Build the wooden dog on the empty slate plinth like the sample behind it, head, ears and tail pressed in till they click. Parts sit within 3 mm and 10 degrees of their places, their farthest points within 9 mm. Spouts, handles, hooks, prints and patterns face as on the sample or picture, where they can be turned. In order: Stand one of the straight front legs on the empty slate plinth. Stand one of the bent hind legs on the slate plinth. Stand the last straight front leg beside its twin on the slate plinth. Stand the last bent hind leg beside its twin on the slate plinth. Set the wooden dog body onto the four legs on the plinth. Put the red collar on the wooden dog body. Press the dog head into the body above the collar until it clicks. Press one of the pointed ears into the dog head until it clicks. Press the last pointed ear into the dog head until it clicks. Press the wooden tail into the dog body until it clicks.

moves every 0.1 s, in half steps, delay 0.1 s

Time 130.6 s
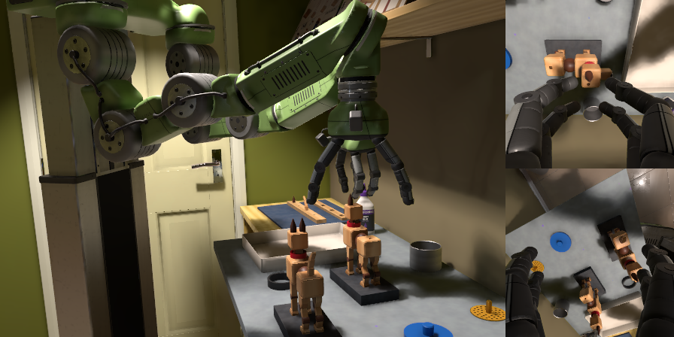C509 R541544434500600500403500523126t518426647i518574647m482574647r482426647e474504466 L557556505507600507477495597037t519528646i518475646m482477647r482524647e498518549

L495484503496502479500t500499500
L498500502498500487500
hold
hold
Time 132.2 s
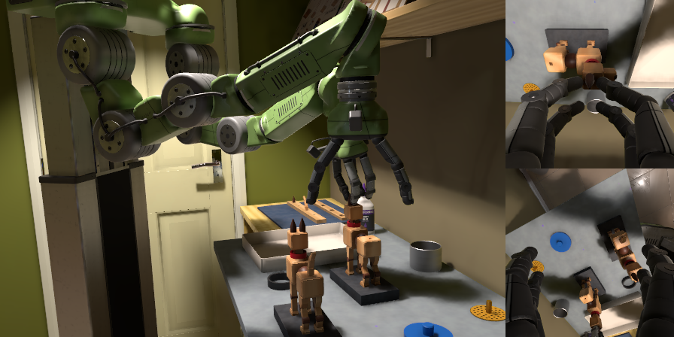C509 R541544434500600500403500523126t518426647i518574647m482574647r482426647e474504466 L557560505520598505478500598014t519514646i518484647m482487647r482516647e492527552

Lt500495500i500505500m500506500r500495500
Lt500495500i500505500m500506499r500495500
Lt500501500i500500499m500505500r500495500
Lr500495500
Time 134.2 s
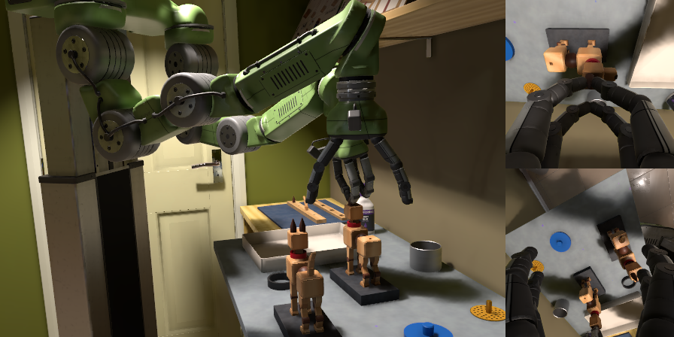C509 R541544435500600500403500523126t518426647i518574647m482574647r482426647e474504466 L557561505521598504478501598002t519508646i518490646m482497646r482506645e492528552

L497524504
L497526504
L499528504
L500530502
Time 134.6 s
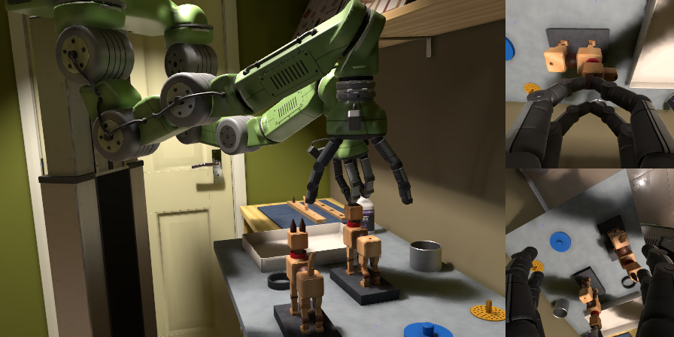C509 R541544435500600500403500523126t518426647i518574647m482574647r482426647e474504466 L557561505520598504478501598002t519508646i518489646m482497646r482506645e492528552

L499532504
L497534504
hold
L499530504
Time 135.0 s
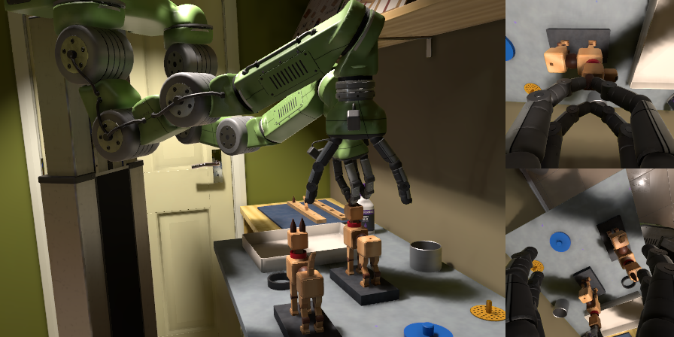C509 R540544435500600500403500523126t518426647i518574647m482574647r482426647e475504466 L557561505521598503478501598003t519508645i518489646m482497646r482506645e493528552

L499520504
L497508504
L497506504
hold
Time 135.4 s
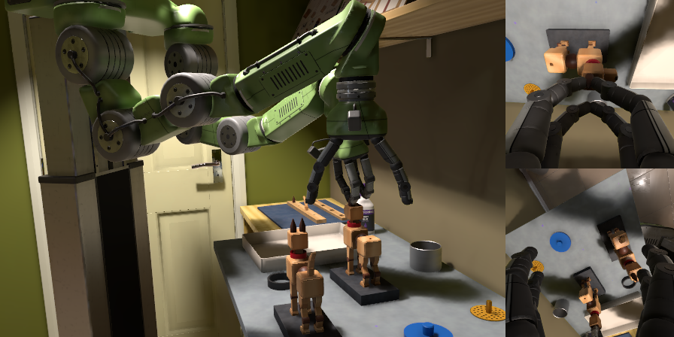C509 R541544434500600500403500523126t518426647i518574647m482574647r482426647e475504466 L557561505520598504478501598002t519508645i518489646m482497646r482506645e493528552

hold
hold
hold
L498504502t500474485i500537476m500535475r500466476
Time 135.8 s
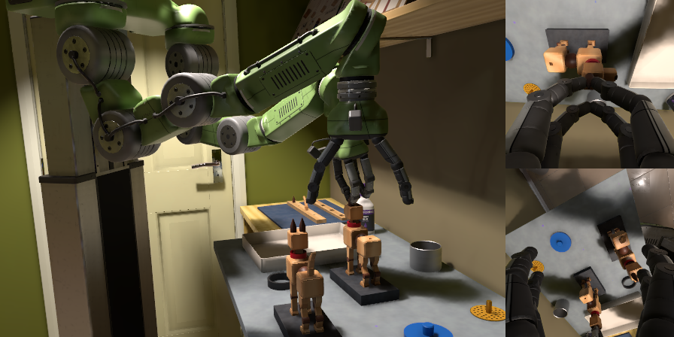C509 R541544434500600500403500523126t518426647i518574647m482574647r482426647e474504466 L557561505520598504478500598002t519508645i518490646m482497646r482506645e492528552

L498500502t500489495i500517493m500516492r500484492
Lt500501500i500500501m500500501r500500501
L499498504i500499500m500499500r500501500
L502486509t500501499i500499499m500499499r500501499
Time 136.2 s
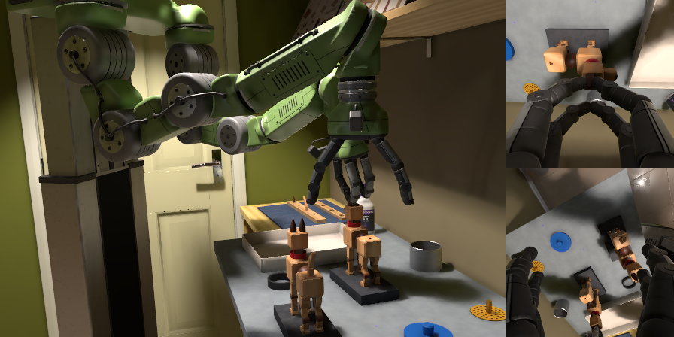C509 R541544434500600500403500523126t518426647i518574647m482574647r482426647e474504466 L557561505520598505478500598005t519509646i518489647m482496647r482507646e492528552

L509472516t500501499i500498499m500499499r500501499
L528464538500500500500t500504499i500496499m500496499r500504499
L543468563t500510501i500490500m500486500r500511500
L549480588500500502500t500515501i500485501m500481501r500517501
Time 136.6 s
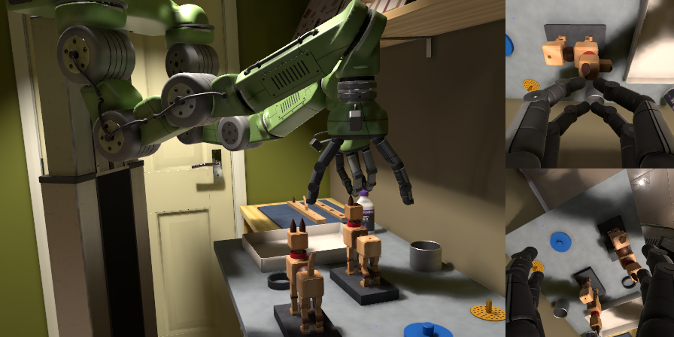C509 R541544434500600500403500523126t518426647i518574647m482574647r482426647e474504466 L560556509520598505478500598009t519512645i518486646m482493646r482509645e494525553

L548490602499500504500t500514501i500487501m500482501r500517501
L539500611i500492500m500488500
L530504615500500502500i500497500m500494500
L521508616500500502500
